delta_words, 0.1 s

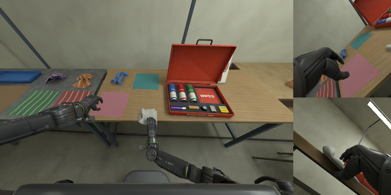R 16 632 324, -5 42 90, -3 -91 42, 39, tips 13 13 104, 18 64 105, 3 65 105, -11 66 102, -23 64 92. L -258 440 326, 5 94 34, -16 34 -93, 15, tips 13 -20 105, 13 -59 105, 5 -37 62, -8 -34 56, -18 -33 50. Base. Head 0 49. Camera 636, 0 75 66, 100 0 0

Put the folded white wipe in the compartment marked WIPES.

R close 8t500504500i500496500m500495500r500495500l500495500 L close 1t500500500i500500500m500499500r500500501l500500499 E501500
